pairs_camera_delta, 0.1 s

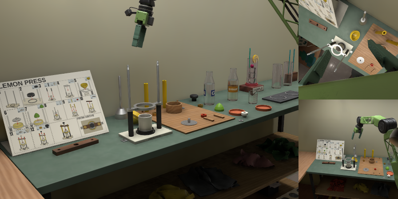R -52 -245 1598, -23 96 15, 17 -11 98, 104. Base. Camera 536, -3 -97 -25

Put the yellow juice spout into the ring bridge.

position x=+0 y=+0 z=+0 rotation rx=+0.1 ry=+0.0 rz=+0.0 | base forward=+0 left=+0 turn_left=-5.0
